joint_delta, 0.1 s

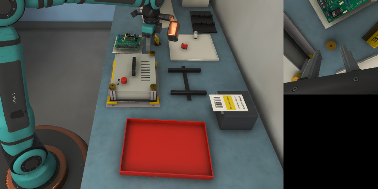R joints -46 7 102 0 70 59, 515 472 51, -1 0 -100, 22 98 0, 42. Camera 582 -466 671, -8 70 -70, 99 11 0

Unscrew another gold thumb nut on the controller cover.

R508484465501551814500
